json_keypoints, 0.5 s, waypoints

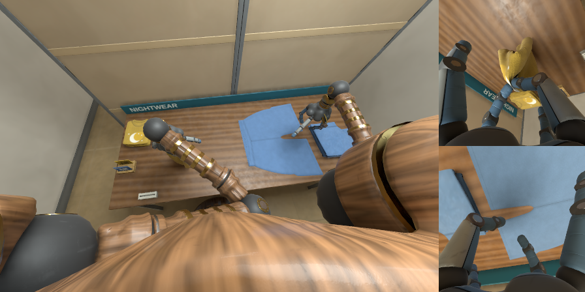R 547 -658 188, 0 0 -100, 87 49 0, 45, tips 0 -33 179, 146 0 157, 0 32 179, -146 0 158. L 484 149 287, 31 0 -95, -95 2 -31, 0, tips 0 12 174, 116 0 177, 3 -7 173, -116 0 177. Base. Camera 97 -16 970, 44 -7 -89, -16 -99 0
{"right": {"points": [547.7, -657.4, 308.3, 518.9, -673.9, 188.4, 575.8, -641.5, 188.2], "thumb": [0.0, -32.7, 179.1], "index": [146.1, 0.0, 157.2], "middle": [-0.1, 32.4, 178.7], "ring": [-145.5, 0.0, 157.8]}, "left": {"points": [446.7, 149.2, 401.4, 474.1, 148.9, 284.1, 493.1, 148.5, 290.3], "thumb": [0.0, 12.4, 174.2], "index": [115.9, 0.0, 177.3], "middle": [2.6, -7.1, 172.6], "ring": [-115.8, 0.0, 176.9]}, "base": [0.0, 0.0, 0.000]}

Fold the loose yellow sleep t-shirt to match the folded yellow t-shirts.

{"right": {"points": [547.5, -657.6, 308.3, 518.6, -674.2, 188.4, 575.9, -641.6, 188.2], "thumb": [0.0, -32.9, 179.2], "index": [146.3, 0.0, 157.0], "middle": [-0.1, 32.9, 178.9], "ring": [-145.5, 0.0, 158.2]}, "left": {"points": [435.1, 142.7, 395.6, 462.3, 142.6, 278.3, 481.4, 142.5, 284.4], "thumb": [0.0, -6.4, 161.0], "index": [115.6, 0.0, 177.4], "middle": [0.2, 19.2, 151.5], "ring": [-116.2, 0.0, 176.8]}, "base": [0.1, 0.1, 0.000]}
